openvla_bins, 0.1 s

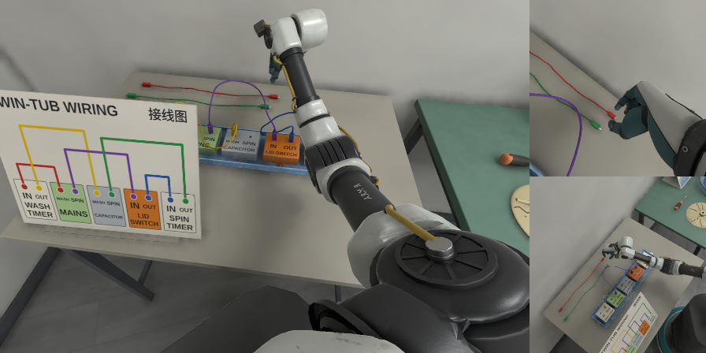R 24 -313 768, -24 52 82, -11 -85 52, 12, tips 15 28 124, 15 66 125, 6 43 74, -10 40 66, -22 39 59. Base. Camera 557, 3 -60 -80

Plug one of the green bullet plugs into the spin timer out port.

127 133 135 122 131 138 31 128 128 128 128 128 128 128 128 128 128 128 128 128 128 128 128 128 128
